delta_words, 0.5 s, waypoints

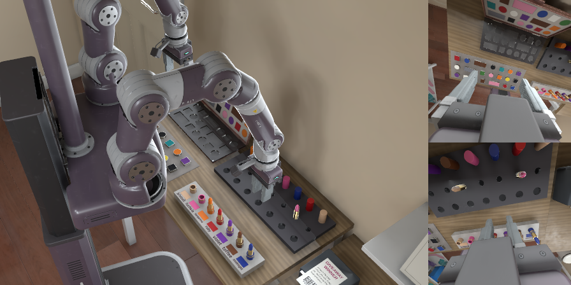R 127 1136 933, -2 100 0, 58 1 -82, 30. L -118 1006 1310, 1 100 0, 64 0 -77, 94. Base. Camera 1260, 0 71 71, 100 1 0

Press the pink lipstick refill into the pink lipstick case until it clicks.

R right 108 down 31 near 8 tipaway 0 L right 0 tipaway 0
